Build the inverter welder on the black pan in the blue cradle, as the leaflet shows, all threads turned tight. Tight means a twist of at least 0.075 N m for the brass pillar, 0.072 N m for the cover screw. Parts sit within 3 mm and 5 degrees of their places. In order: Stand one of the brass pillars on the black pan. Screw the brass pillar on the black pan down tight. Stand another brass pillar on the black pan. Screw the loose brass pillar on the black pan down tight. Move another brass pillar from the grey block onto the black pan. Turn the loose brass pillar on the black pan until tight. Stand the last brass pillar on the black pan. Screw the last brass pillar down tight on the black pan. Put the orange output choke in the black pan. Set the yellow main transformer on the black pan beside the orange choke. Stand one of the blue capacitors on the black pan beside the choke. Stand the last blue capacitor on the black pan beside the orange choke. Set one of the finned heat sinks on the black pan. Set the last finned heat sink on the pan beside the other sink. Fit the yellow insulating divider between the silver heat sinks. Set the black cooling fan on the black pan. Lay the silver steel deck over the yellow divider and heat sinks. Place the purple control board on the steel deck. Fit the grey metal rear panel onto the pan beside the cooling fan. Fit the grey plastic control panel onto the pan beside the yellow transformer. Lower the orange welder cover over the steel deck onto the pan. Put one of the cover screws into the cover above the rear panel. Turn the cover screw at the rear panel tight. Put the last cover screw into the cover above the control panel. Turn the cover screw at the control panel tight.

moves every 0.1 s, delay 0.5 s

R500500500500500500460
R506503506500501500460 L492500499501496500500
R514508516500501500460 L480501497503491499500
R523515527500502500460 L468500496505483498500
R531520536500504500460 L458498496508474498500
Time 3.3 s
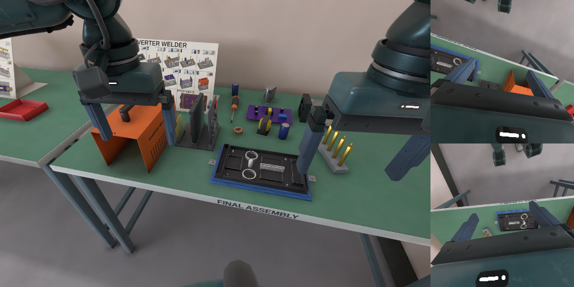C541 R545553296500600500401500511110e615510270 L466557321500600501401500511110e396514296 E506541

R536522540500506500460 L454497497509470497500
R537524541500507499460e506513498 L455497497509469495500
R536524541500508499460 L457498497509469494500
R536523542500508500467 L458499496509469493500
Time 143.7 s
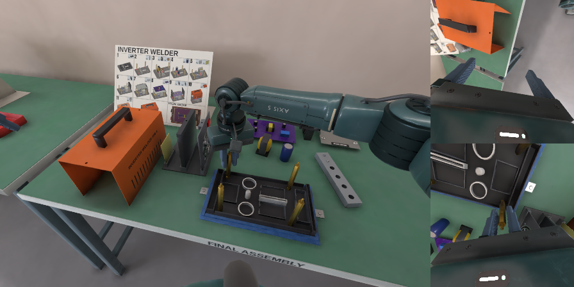C541 R510606350500600500404500472020e569542305 L406559311506590543473543414110e366550236 E506541

R500500500500504500500
R500500500500524500500
R500500500500546500500
R500500500501556500500e499496501
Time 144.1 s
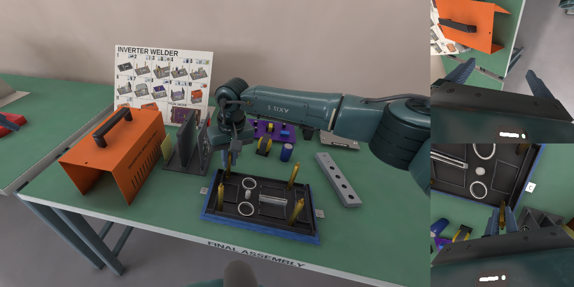C541 R510606350500600500404500472013e569543305 L406559311506590543473543414110e366550236 E506541

R500500500501558500500
R500500500500558500500
R500500500500558500500
R500500500500558499500
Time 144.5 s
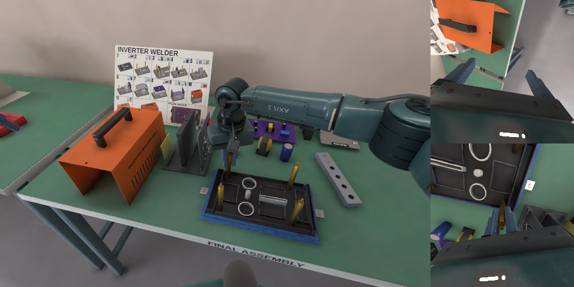C541 R510606350500600500400500496013e569543305 L406559311506590543473543414110e366550236 E506541

R500500500500557500500
R500500500501557500500
R500500500500558499500
R500500500500558500500
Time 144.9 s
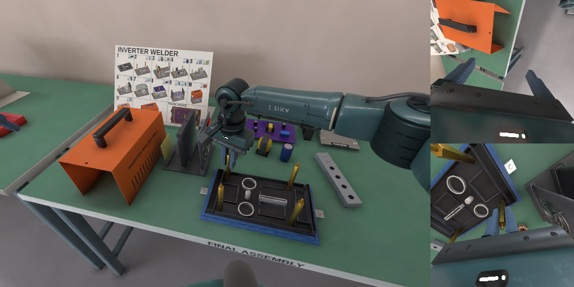C541 R510606350500600500433500574013e569542305 L406559311506590543473543414110e366550235 E506541

R500500500500557500500
R500500500500558500500
R500500500500558499500
R500500500500558499500
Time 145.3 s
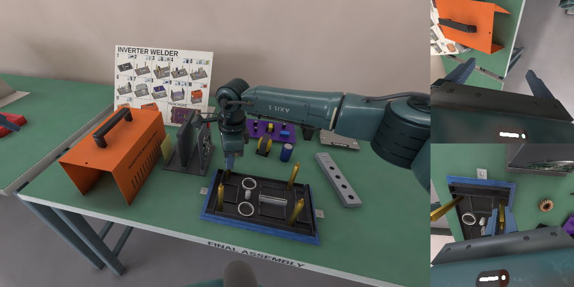C541 R510607350500600500514500599013e569542305 L406559311506590543473543414110e366550235 E506541

R500500500501558500500e500495501
R500500500501558500500
R500500500500557499500
R500500500500557500500
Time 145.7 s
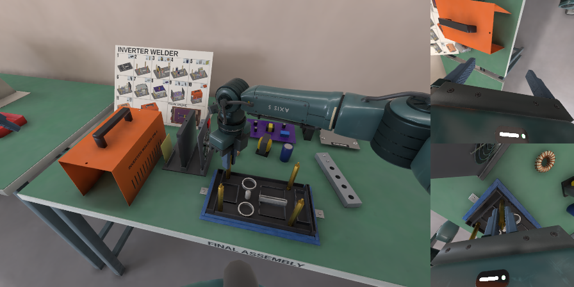C541 R510607350500600500578500563013e569542305 L406559311506590543473543414110e366550235 E506541

R500500500500558500500
R500500500500558499500
R500500500500558499500
R500500500500558500500
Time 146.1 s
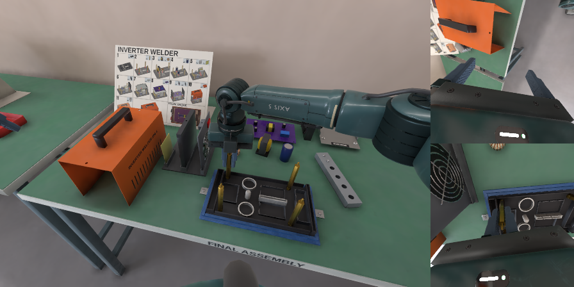C541 R510606350500600500595500470013e569540305 L406559311506590543473543414110e366550236 E506541

R500500500500554500510
R500500500500534499507
hold
R500500500500502500500
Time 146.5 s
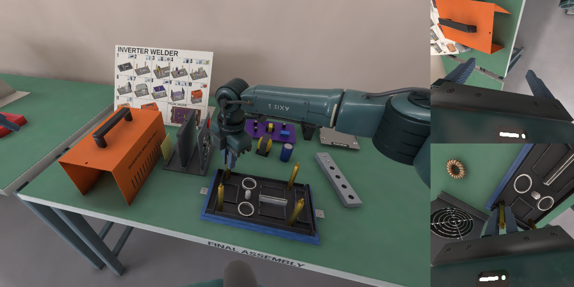C541 R510607350500600500548500412013e569540305 L406559311506590543473543414110e366550236 E506541

R500500500500496500500
R500500500500475500500
R500500500500454500500
R500500500500444500500
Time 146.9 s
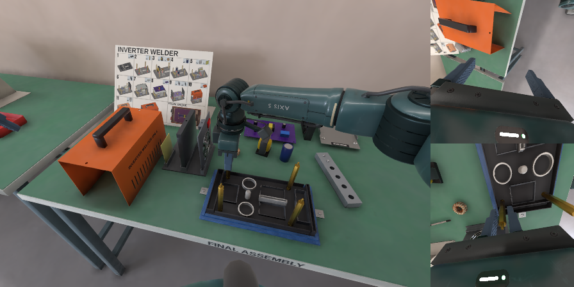C541 R510607350500600500478500403022e568539305 L406559311506590543473543414110e366550236 E506541

R500500500500443500500
R500500500499443500500
R500500500499442500500
R500500500500442500500
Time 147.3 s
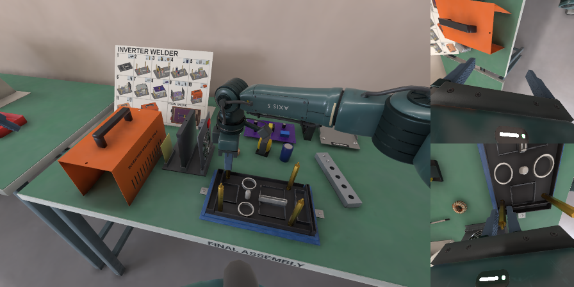C541 R510607350500600500501500400020e568539305 L406559311506590543473543414110e366550236 E506541

R500501500500442500500
R500501500500443500500
R500500500499442500500
R500499500499442500500
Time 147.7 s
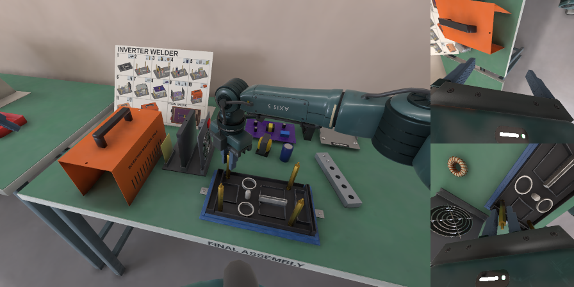C541 R510606350500600500577499436020e568540305 L406559311506590543473543414110e366550236 E506541

R500500500500442500500
R500500500500442501500
R500500500500442500500
R500500500500442500500
